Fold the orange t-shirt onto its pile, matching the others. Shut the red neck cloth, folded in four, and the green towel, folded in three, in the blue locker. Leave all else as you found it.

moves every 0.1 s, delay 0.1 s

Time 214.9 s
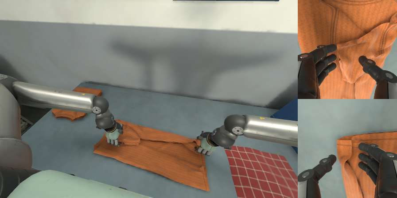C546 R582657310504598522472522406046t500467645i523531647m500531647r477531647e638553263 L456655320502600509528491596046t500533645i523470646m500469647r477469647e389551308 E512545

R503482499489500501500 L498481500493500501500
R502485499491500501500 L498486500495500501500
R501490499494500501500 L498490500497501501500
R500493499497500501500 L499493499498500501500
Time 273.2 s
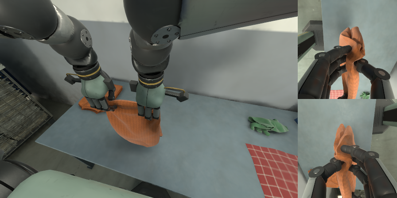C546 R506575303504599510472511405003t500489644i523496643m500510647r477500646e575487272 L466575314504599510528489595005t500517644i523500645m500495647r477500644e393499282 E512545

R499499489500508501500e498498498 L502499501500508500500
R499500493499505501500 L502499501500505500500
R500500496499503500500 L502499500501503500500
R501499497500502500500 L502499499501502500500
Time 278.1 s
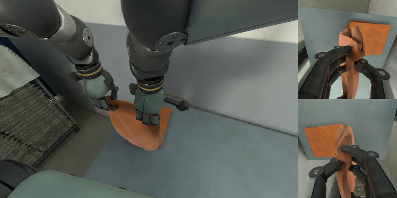C546 R507575299504599509463510408003t500489644i523496643m500510647r477500646e576486271 L468575314505599510537489592005t500517644i523500645m500494647r477500644e394499282 E512545

hold
hold
hold
hold
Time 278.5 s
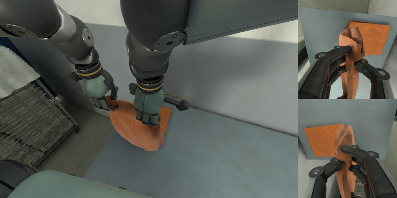C546 R506575299504599510463510408003t500489644i523496643m500510647r477500646e575486272 L467575314504599510537489592005t500517644i523500645m500494647r477500644e393499283 E512545

hold
hold
hold
hold
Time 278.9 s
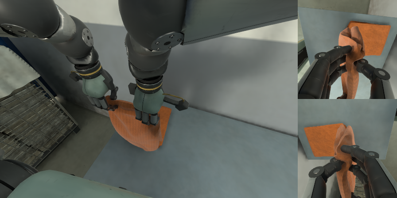C546 R506575299504599509463510408003t500489644i523496643m500510647r477500646e575486272 L467575314505599510537489592005t500517644i523500645m500494647r477500644e393499282 E512545

hold
hold
hold
hold
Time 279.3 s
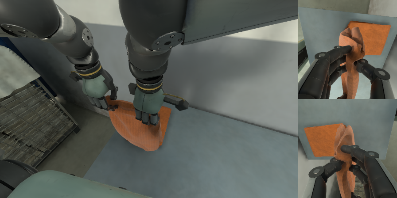C546 R506575299504599509463510408003t500489644i523496643m500510647r477500646e575486272 L467575314505599510537489592005t500517644i523500645m500494647r477500644e393499282 E512545

hold
hold
hold
hold
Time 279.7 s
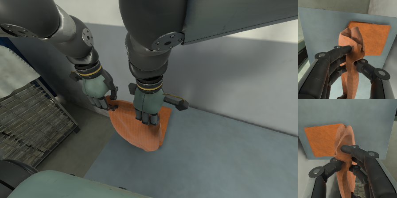C546 R506575299504599509463510408003t500489644i523496643m500510647r477500646e575486272 L467575314505599510537489592005t500517644i523500645m500494647r477500644e393499282 E512545

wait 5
R501500498
R500502499 L501502499
R500505499 L500505499
R500508499 L499508499
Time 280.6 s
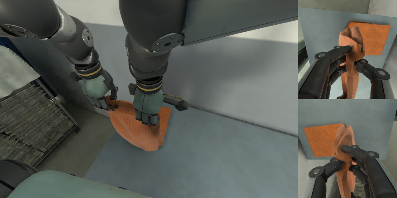C546 R506576299504599509463510408003t500489644i523496643m500510647r477500646e575487273 L467576315505599510537489592005t500517644i523500645m500494647r477500644e393500283 E512545

R499511499 L500510499
R499514499 L500513500500500501500
R499516500 L500515501
R501516502 L501515502500500500500
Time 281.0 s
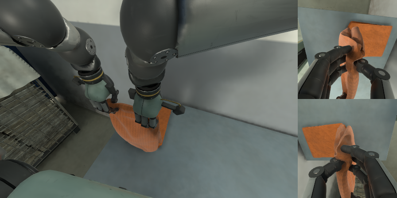C546 R505581300504599509463510408003t500489644i523496643m500510647r477500646e574489276 L467581315504599510537489592005t500517644i523500645m500494647r477500644e393501286 E512545

R502516504 L502515504
R503513507 L503513507
R504512509 L505512510
R505511511 L506511511e509500510
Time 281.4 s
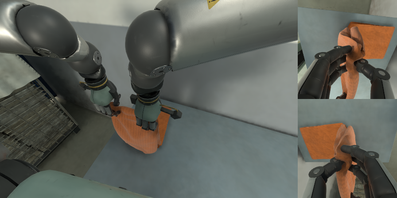C546 R506589303504599509463510408003t500489644i523496643m500510647r477500646e573493280 L468589319504599510537489592005t500517644i523500645m500494647r477500644e395504290 E512545

R506511512 L506510511500500500500
R506510511 L505509511
R506510511 L505510510
R505511510 L506511510
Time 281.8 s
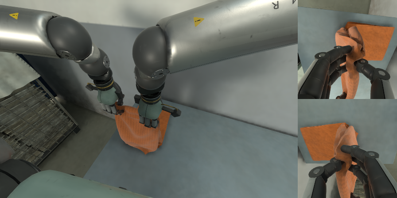C546 R508593308504599509463510408003t500489644i523496643m500510647r477500646e573496283 L469593323504599510537490592005t500517644i523500645m500494647r477500644e398504294 E512545

R506511510 L506511511
R506511511e500505504 L506511511500500500500
R506511512 L506510511
R506510511500500500500 L506509511500500500500
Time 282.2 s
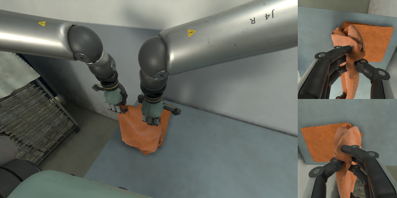C546 R510598313504599509463510408003t500489644i523496643m500510647r477500646e574498285 L471599329503600509537490592005t500517644i523500645m500494647r477500644e402506299 E512545

R506510511 L506510511
R506510511 L506510511500500500500
R506510511500500501500 L506509511
R506510512 L506509512e511501509
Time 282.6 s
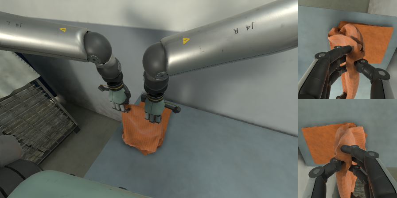C546 R512604320503600508463509407003t500489644i523496643m500510647r477500646e574502287 L474604335503600509537491593005t500517644i523500645m500494647r477500644e406508303 E512545

R506509512 L506510512500500500500
R506510511500500500500 L506510511
R506510511 L506510511e508512512
R506510511500500500500 L506509511500500500500e506516514
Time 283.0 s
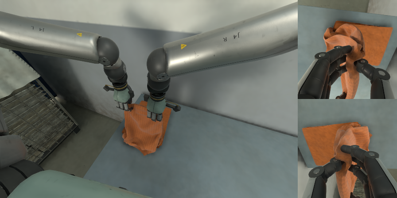C546 R514609325503600508463509407003t500489644i523496643m500510647r477500646e574505290 L476609341503600508537491593005t500517644i523500645m500494647r477500644e410510308 E512545

R506510511 L506510511
R506511511 L506510511
R506511511500500500500 L506510511500500500500
R506510511 L506510511
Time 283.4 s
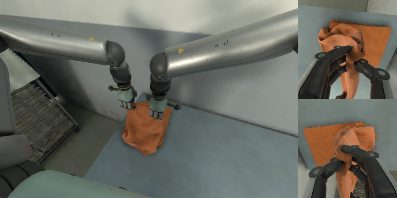C546 R516613330503600508463508407003t500489644i523496643m500510647r477500646e574509292 L478613345503600508537492593005t500517644i523500645m500494647r477500644e413514312 E512545

R506510511 L505510511
R505509509500500501500 L505509509500500500500
R504507507 L504506507
R503504505 L503504504
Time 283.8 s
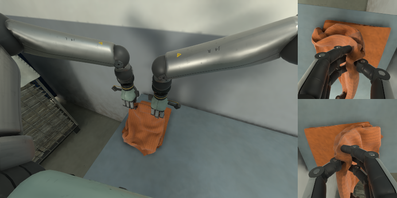C546 R518618335502600507463507407003t500489644i523496643m500510647r477500646e574512294 L480618350503600507537493593005t500517644i523500645m500494647r477500644e416517315 E512545

R502502502 L503502502500500500500
hold
R501500499
L500499499
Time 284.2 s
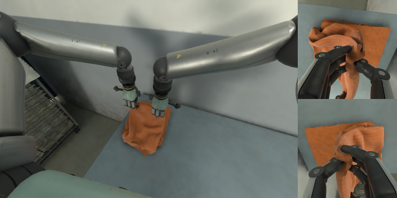C546 R519619336502600507463507407003t500489644i523496643m500510647r477500646e574513294 L480619352503600507537493593005t500517644i523500645m500494647r477500644e417517316 E512545

hold
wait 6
R502500500 L502500501
R503501502 L503501503
R504503506 L504503505
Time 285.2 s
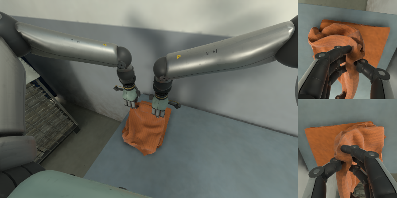C546 R519620337502600507463507407003t500489644i523496643m500510647r477500646e574513295 L481619353503600507537493593005t500517644i523500645m500494647r477500644e418518316 E512545

R504504508 L504504507
R505506509 L505505510
R505506510500500500500e494505503 L506506511
R506507511 L506507511
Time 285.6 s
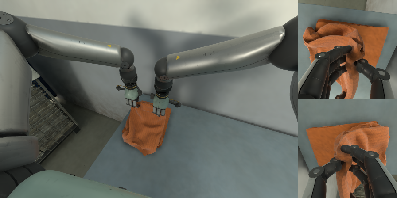C546 R521622341502600506463507407003t500489644i523496643m500510647r477500646e573515296 L483622357503600506537493593005t500517644i523500645m500494647r477500644e421519318 E512545

R506507512 L505507511
R506507511 L505506511
R506507510 L506507510
R505507510 L506507510e509514508
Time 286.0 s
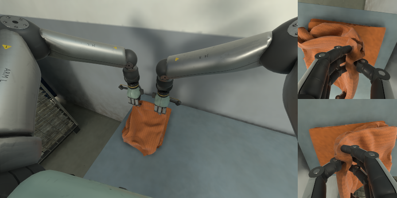C546 R523626347502600506463507407003t500489644i523496643m500510647r477500646e572518297 L485626363503600506537493593005t500517644i523500645m500494647r477500644e425522321 E512545

R505508510 L505507511e509515508
R506508511500501499500 L505508511
R506507511 L506508511
R505508510500500500500 L505508510
